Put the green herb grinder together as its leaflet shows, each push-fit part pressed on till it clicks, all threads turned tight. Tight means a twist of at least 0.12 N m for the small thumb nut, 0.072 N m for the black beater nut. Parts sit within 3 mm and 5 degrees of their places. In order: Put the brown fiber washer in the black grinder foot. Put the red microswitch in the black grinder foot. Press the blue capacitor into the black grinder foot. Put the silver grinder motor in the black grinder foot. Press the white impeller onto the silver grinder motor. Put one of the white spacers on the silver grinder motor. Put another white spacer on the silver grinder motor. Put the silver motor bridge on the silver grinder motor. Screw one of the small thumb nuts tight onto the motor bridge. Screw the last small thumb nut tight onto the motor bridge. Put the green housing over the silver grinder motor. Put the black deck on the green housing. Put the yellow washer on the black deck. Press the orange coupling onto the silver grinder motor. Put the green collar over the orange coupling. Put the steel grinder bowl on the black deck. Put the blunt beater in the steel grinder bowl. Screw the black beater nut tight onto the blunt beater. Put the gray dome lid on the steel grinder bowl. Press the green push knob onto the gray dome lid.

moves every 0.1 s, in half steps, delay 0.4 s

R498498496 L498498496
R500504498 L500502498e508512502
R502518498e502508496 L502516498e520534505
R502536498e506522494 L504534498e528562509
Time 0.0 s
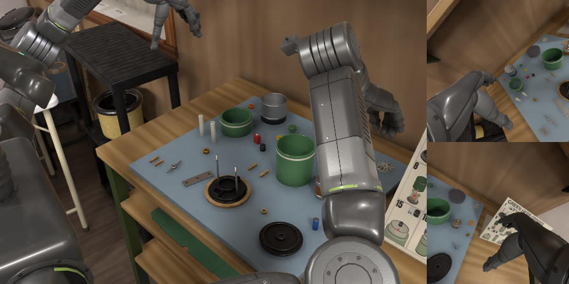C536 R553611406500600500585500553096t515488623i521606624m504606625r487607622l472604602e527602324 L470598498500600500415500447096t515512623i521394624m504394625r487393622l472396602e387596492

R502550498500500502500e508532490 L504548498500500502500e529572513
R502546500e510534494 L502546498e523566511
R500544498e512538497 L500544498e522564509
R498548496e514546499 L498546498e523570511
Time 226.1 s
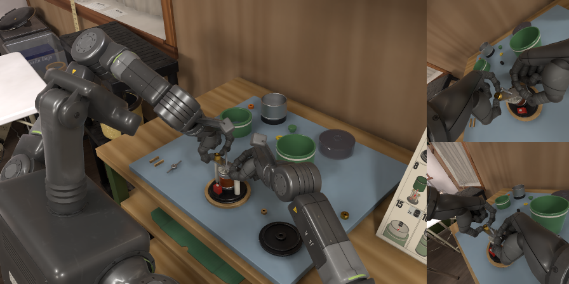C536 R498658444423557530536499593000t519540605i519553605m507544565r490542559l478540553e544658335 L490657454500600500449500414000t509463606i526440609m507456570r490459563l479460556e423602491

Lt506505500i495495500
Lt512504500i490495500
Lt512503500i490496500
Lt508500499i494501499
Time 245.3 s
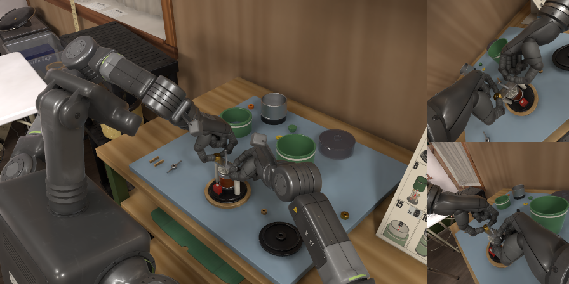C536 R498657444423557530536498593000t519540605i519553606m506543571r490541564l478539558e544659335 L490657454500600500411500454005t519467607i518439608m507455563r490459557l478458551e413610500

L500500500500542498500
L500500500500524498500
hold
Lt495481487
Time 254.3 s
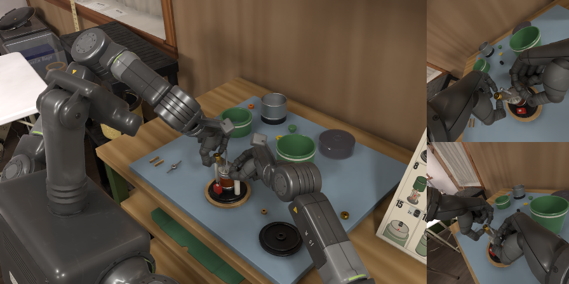C536 R498657444423557530536499593000t519540605i519554606m506544571r490541563l479539558e545659335 L490657454500600500449500414011t517472606i517434608m506457574r491460566l478461559e423602491

Lt500495500i500505500
Li500505500
Li500500499
Lt500501500i500502499
Lt501495496i502509495m500499498r499500498l500500499
Lt502487493i503516492m501500497r500500497l501500497
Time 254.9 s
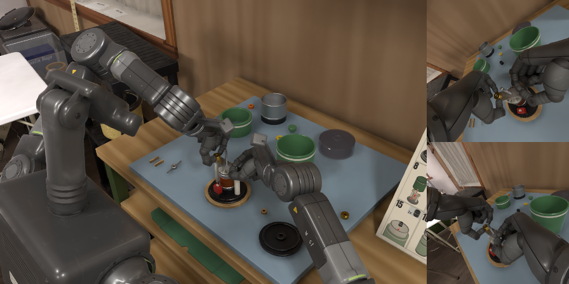C536 R498657444423557530536499593000t519540605i519554606m506544571r490541563l479539558e545659335 L490657454500600500448500414006t517468606i518437608m506457574r491460566l478461559e423602491

Lt502482490i504520488m501500497r500500497
L498498500500508500500t502482490m500500497r500500497l501499497
L498500500500524500500m500500497r500500497
L500500500500542500500t502481488i504520486m500500497r500500497l500500498
L500500500500550500500m500500497r500500497l500500498e465520528
L500500498500550500500m500500497l500500498
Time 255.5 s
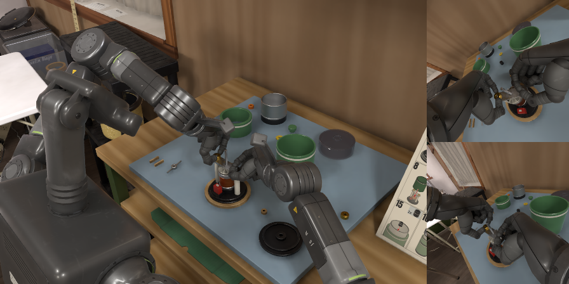C536 R498657444423557530536499593000t519540605i519554605m506544571r490541563l479539558e545659335 L490657454500600499448500414004t518467606i518439608m507457571r490460563l479461556e423603491

L502500498500550500500m500500497r500499497l500499498
L502500498500550500500t498479488i505523486m500500497l500499498
L502500498500552500500
L500500498500546500500t498479487i505522485m500499499r499499499l500499499
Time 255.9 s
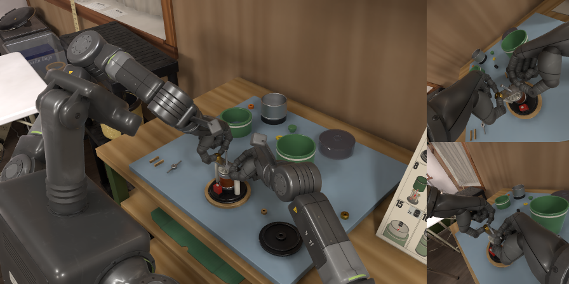C536 R498657444423557530536499593000t519540605i519554605m506544571r490541563l479539558e544659334 L490657455500600500427500432004t521466606i518439608m506457567r490460559l479460554e416606497

Rl500500499 L500502498500534500500
Rm500500499 L500502498500524500500e486512509
Ri500501501r500500499 L500502498500518500500i505522484m500499499r500498499
Rl501501499 L500502498500516500500
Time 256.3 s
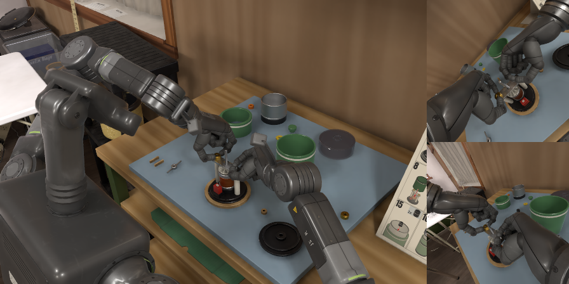C536 R498657444423557530536499593000t519540605i519554606m506544571r490541563l479539558e544659334 L490657455500600500410500457004t521466606i518439609m506457564r491459557l478459551e412611501

Rt498500500m500500499r500500499 L500502498500516500500
Rt498501500r500500499 L500502498500522500500
Ri499500502m500500499r500500498l500500499 L500502498500534500500
Rt498501500m500500498r500501498l500500498 L500502498500538500500
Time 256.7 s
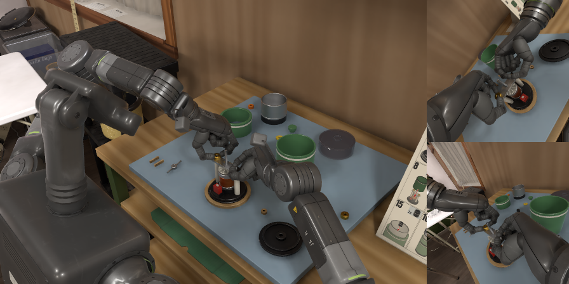C536 R498658444423557530536499593000t520540605i519554605m506544570r490541563l478539557e544659334 L490657455500600500403500476004t521466606i518439609m506455563r490457556l478458551e408615503

Rr500501498 L500502498500524500500
hold
Rt498500500i499502502 L500502498500502500500t497479486
Ri499503502m500500501r500500501l500500501
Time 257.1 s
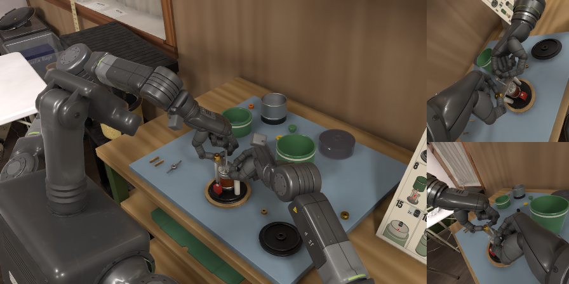C536 R498658444423557530536499593000t520540605i519553605m506544569r490541561l479540556e544659335 L490657455500600500400500494005t521466606i518439609m506455562r490457556l478458551e406619505

Rt498499501r500499502
Rm500500502l500500502
Rm500500502r500499502
Ri499502503m500500502
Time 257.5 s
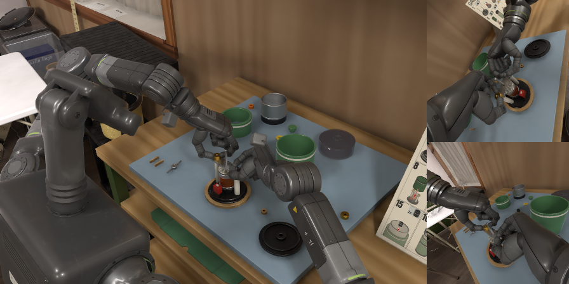C536 R498658444423557530536499593000t520540605i519552605m506544568r490542560l479540554e544659335 L490657455500600500400500502005t521466606i518439609m506455562r490457556l478458551e405620506

Lt499480488
Lt498490495i502512494
Lt500501500i500501500
Rm500500501r500500501l501499501 Li500499500
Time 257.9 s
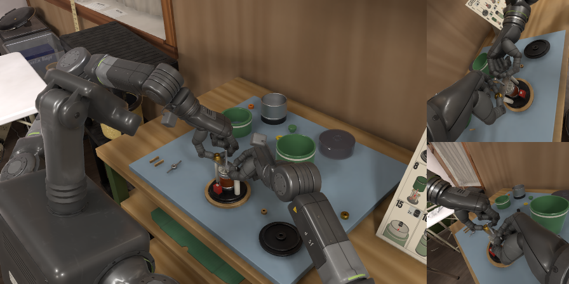C536 R498658444423557530536499593000t520540605i519553605m506544570r490540562l478540556e544659335 L490657455501600500400501502005t520467607i518439609m506455562r490457556l478458551e405620506

Ri499503502 Lt500502500i500498500
Lt500502500i500497500
Rm500500501 Lt500504500i500496500
Lt500504500
Rm500500501 Lt499502500i499498499m500501504r500501502l500501501
Lt498500500m500501506r500502506l501502505
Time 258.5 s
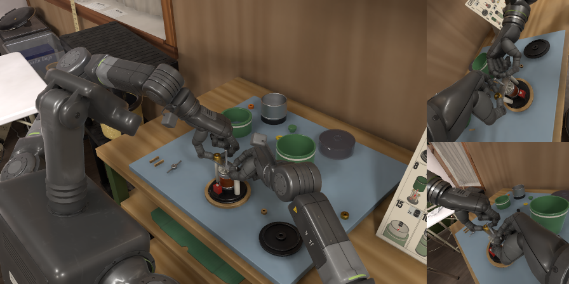C536 R498657444423557530536499593000t520540606i519554605m506544571r490540564l479539557e544659335 L490657455500600500400500502008t520469606i518437609m506455562r490457556l478458551e405620506

Li500500499m500500506r500501504l500501504
L498498498500482500500m500500506r500503504l500501502
L498498498500454500500t499500500m500500505r500502504l501502503e513464485
L498498498500432500500m500501504
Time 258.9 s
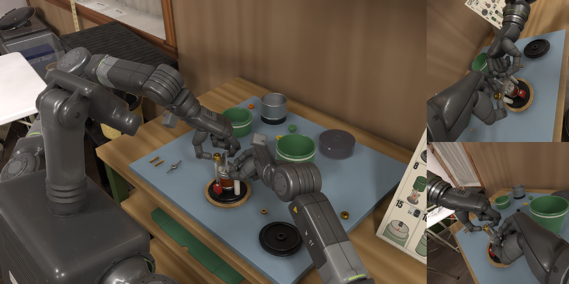C536 R498657444423557530536499593000t520540606i519554605m506543571r490540564l479539557e544659335 L490657455500600500400500502012t520472606i517434608m506456565r490457557l478459552e405620506

L498498498500426500500
L498498498500426500500r500500502l500500501
Rt498500500i500501502 L498498498500426500500m500500501
L498498498500424500500l500499501e552454454
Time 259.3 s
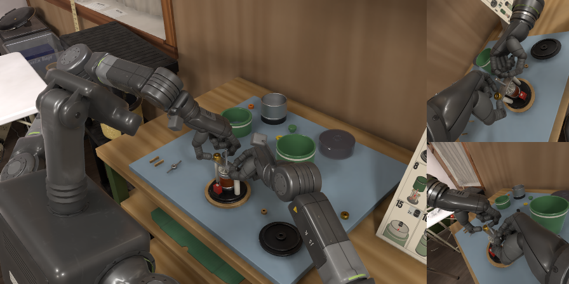C536 R498657444423557530536499593000t520540606i519554605m506544571r490540564l479539557e545659334 L490657455500600500403500475012t518472606i517434608m506456573r490460564l479462557e408614503

Rm500500499r500500499 L498498498500424500500r500499501
L498498498500444500500l500499501
Ri499502502 L498498498500472500500
Rm500500501
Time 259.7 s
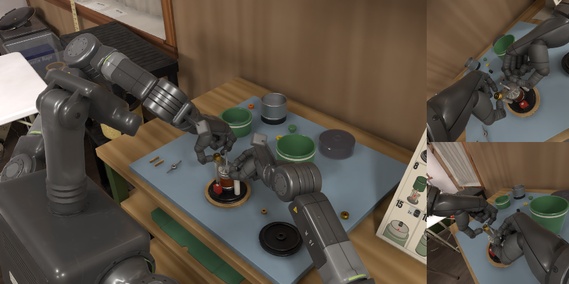C536 R498658444423557530536499593000t520540605i519554606m506544571r490540564l479539557e545659335 L490657455500600500424500435011t518472606i518434608m506457574r490461565l479462558e415608498

R498514500r499500500
hold
Rr500500501
Rt498499500
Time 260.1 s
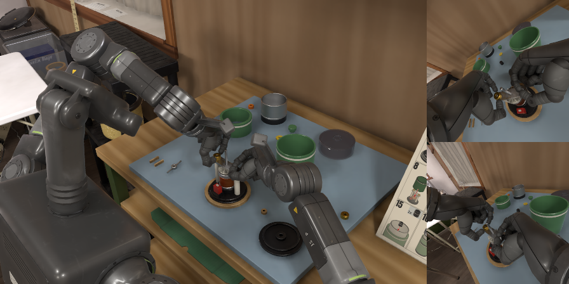C536 R498658444423557530536499593000t520540605i520554606m506544571r491540563l479539557e544659335 L490657454500600500449500414011t518472606i518434608m506457574r490460566l478461559e423602491

Rm500500501
hold
Rt498501500i499501502m499500500r500501499
Rt498503499i500500501m500500498r500501498l500501498
Rm500500497r500500497
Rm500500497r500500497l500500498
Rt498500500i499501502m500500497l500501498
Ri499502502m500500499
Rt498499501m500500501r499501500l501500500
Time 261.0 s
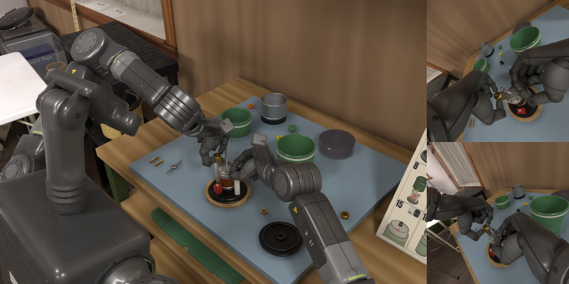C536 R498658444423557530536499593000t520541605i520553605m506544569r490541562l479540556e544659335 L490657454500600500449500414011t518472606i518434608m506457574r490460566l478461559e423602491

Rm500500502r500500501l501499501
Rm500500502r500500502l500499502
Rm500500502
Rl500500501
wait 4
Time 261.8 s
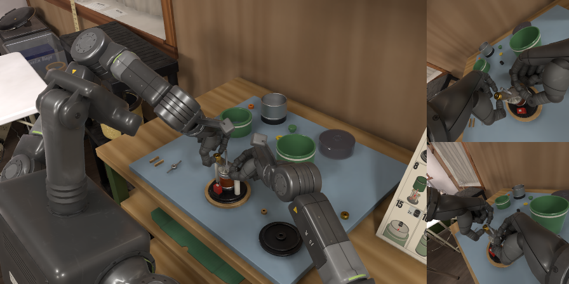C536 R498658444423557530536499593000t520540605i520553605m506543570r490541562l478540556e544659335 L490657454500600500449500414011t518472606i518434608m506457574r490460566l478461559e423602491

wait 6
Rt498500500
hold
hold
hold
Rt498501500m500500499
Rl500500499
Rr500500499
Rt498500500
hold
hold
Rr500500501l501500501 L498500502t500498499i500502499
Rm500500501 Lt500492497i501507497m500500498r500500498l500500499
Lt500497499i500502499m499500500r500500499l501500500
Lt501492497i501507497m500500498r500500498l501500499
Lt501494498i501506498m500500497r500500497l501500497
Rm500500499r500500499l500500499 Lt500497500i500503500
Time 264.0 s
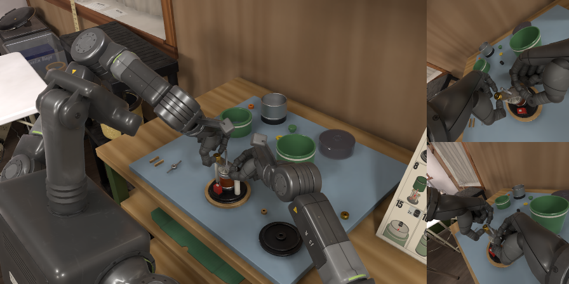C536 R498658444423557530536499593000t520540605i520553605m506543569r490541562l479540556e544659335 L490657454500600500449500414010t518471606i518435607m507457574r490460566l478461559e423602491

Lt500499500i500502500m500500497r500500497
Li500501500m500500497r500500497l500500498
Lt500500499m500500497l500500498
Ri499501502 Lt500499500i500502500m500499498r500499498l500499498
Ll500499500
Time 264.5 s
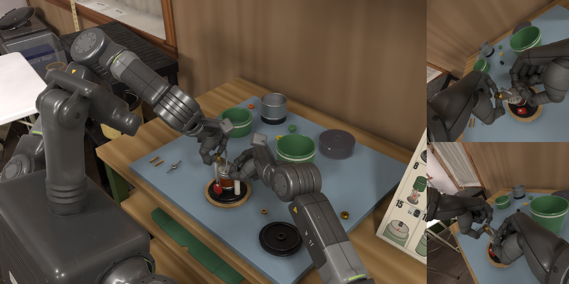C536 R498658444423557530536499593000t520540605i520553605m506543569r490541562l479540556e544659335 L490657454500600500449500414005t518467606i518438607m506457570r490460562l479461556e423602491

Lt500497500i500503500m500500501r500499500
Lt500494498i501506498m500500501
Lt501489495i502510495m500500499r499499499l500500499
Ri499502503 Lt502484492i503514492m500499498r499499498l500499498
Rm500500501r500500501l500500501 L500502500500504500500t502482490i503516490m500500497
Rt498500501 L500502500500522500500t502480489i503518489m500500497r500499498l500499498
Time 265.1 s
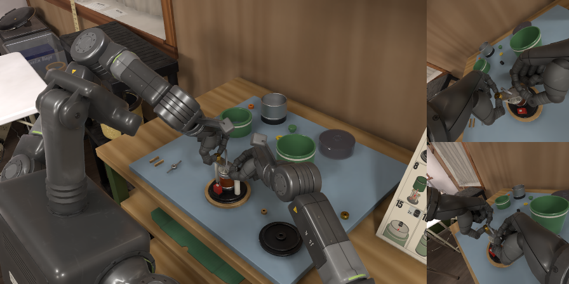C536 R498658444423557530536499593000t519540605i519553605m506543569r490541561l479540555e544659335 L490657454500600500449500414005t518467606i518439607m506456568r490459560l479460554e423602491

Rm500500502 L502502500500540500500t502479488i502520487r500499498
Rt498499501r500500501 L502502500500550500500m500499499
Ri499503502l501500501 L500502500500548500500t503479487m500499499e465520526
Rm500500501 L500502500500538500500
Rr500500501 L500502498500526500500
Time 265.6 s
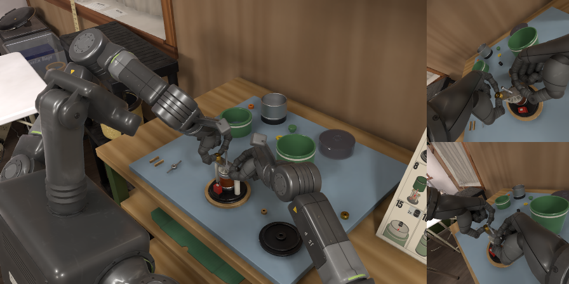C536 R498657444423557530536499593000t519540605i519553605m506543569r490541562l478540556e544659335 L489657455500600500441500419004t518466606i520438608m506456564r490457557l478458552e422603492

Rm500500501l500500501 L500502498500520500500
Rt498500500 L502502498500518500500
Ri500501502 L502502498500518500500
Rr499500499l500500499 L502502498500520500500
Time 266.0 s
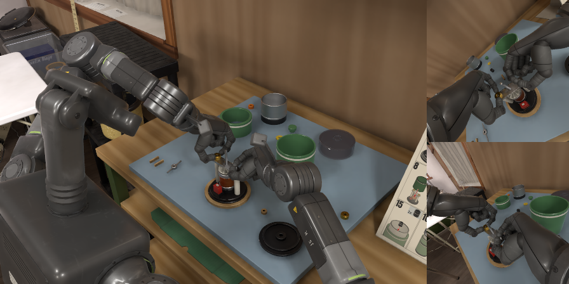C536 R498657444423557530536499593000t520540605i519554605m506543571r491541563l479540557e545659335 L490657455500600500420500440005t519466606i519438608m506455563r490457556l478458551e415607498

Rm500500499 L502502498500532500500
L502502498500544500500
Ri499502502r500500499 L502502498500550500500
L502502498500550500500
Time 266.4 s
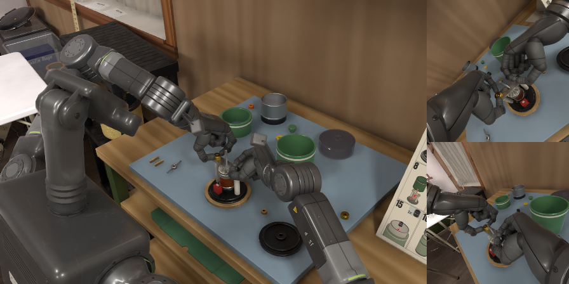C536 R498658444423557530536499593000t520540605i520553606m506543571r490541563l479540558e545659335 L490657455500600500413500450005t519466606i519438608m506455563r490457556l478458551e412610500

Rm500500501 L502502496500552500500e479528515
Rr500500501 L502502496500548500500
L502502496498530500500
Rm500500501l500500501 Lt498480488i504520486
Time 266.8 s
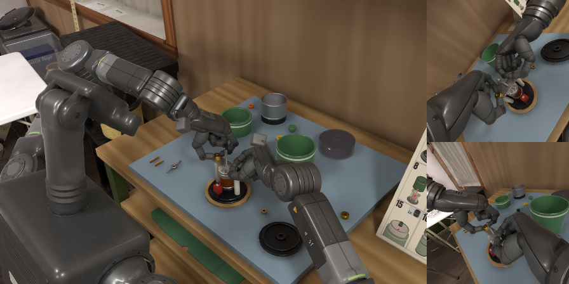C536 R498658444423557530536499593000t520540605i520553605m507543570r490541562l478540557e545659335 L490657455500600500402500479005t521466606i519438608m506455563r490457556l478458551e407616504

L500502496500504500500
hold
hold
hold
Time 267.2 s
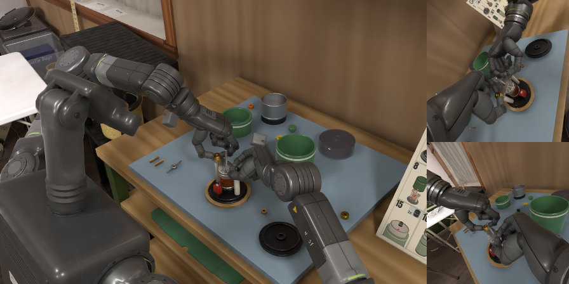C536 R498658444423557530536499593000t520540605i520553605m507543570r490541563l478540557e545659335 L490657455500600499400500500005t522466606i519439608m506455563r490457556l478458551e405619505

hold
L500498498500500500500t497480488
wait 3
Lt499481489
Lt498490495i502511494
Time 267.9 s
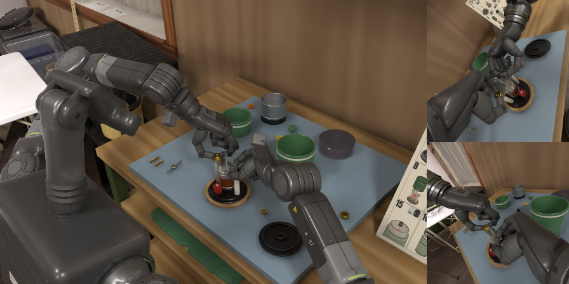C536 R498658444423557530536499593000t520540605i519553605m507543571r490541563l478540558e545659335 L490657455500600499400500501005t521466606i518438608m506455563r490457556l478458551e405619505

Lt500501500i500501500
Li500499500
Lt500502500i500498500
Lt500503501i499497500
Lt500503501i499497500
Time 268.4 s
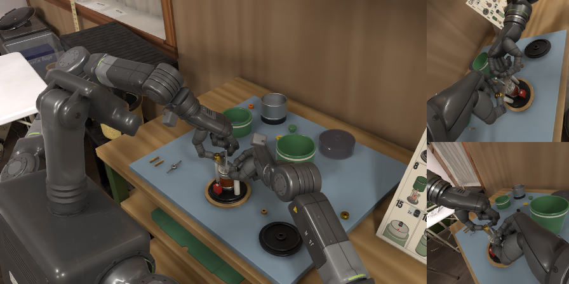C536 R498658444423557530536499593000t520540605i519553605m507543571r490541563l478540558e545659335 L490657455500600499400500501005t521466606i518438608m506455563r490457556l478458551e405619505

Rl501500500 Lt500503500i500498500m500500501r500500501l500500501
Lt498502500m500501505r500501502l501502503
Lt497501500m500502507r500502506l500501503
Lt497501500m500502508r500501504l501502505
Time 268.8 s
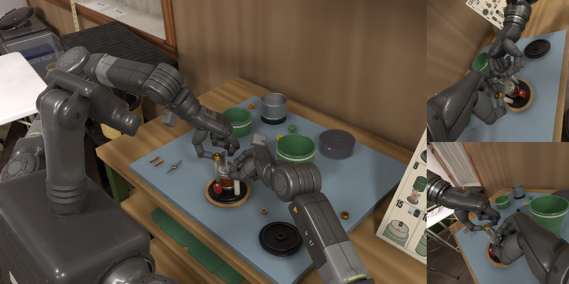C536 R498658444423557530536499593000t520540605i519553605m507543571r490541563l478540558e545659335 L490657455500600500400500501010t521469607i517435608m506455563r490457556l478458551e405619505

L498500500500476500500m500500506l500500503
L498502498500440500500r500500502l500500503
L498500496500412500500m500500502l500500502
L498500496500402500500m500500501r500500502e558432451
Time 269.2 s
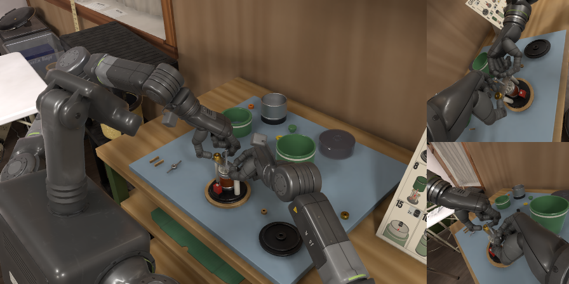C536 R498658444423557530536499593000t520540605i519553605m507543571r490541563l479540558e545659335 L490657455500600500400500501011t519471607i518435608m506457569r490459561l478460554e405619505

L498498498502400502500r500500502
L498498498502400502500r500500502l501500501
L498498498502424500500
L498498498500460500500r500501501
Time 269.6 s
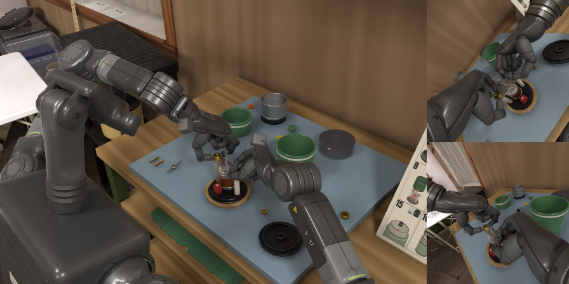C536 R498658444423557530536499593000t520540605i519553605m507543571r490541563l479540558e545659335 L490657455500600499409500459011t518472606i518434608m506457574r490459563l478460558e409614502

Lr500501501l500501501
Rl500500499
hold
hold
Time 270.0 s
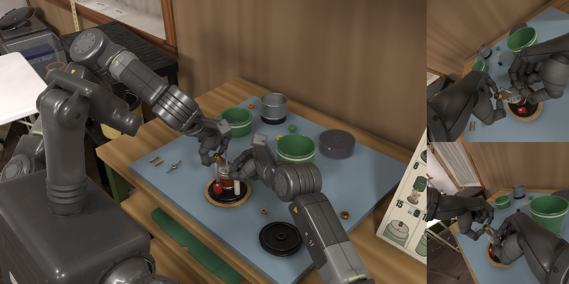C536 R498658444423557530536499593000t520540605i519553605m507543571r490541563l479540558e545659335 L490657454500600500448500415011t518472606i518434608m506457574r490459565l479460559e423603491

hold
hold
L500500500
hold
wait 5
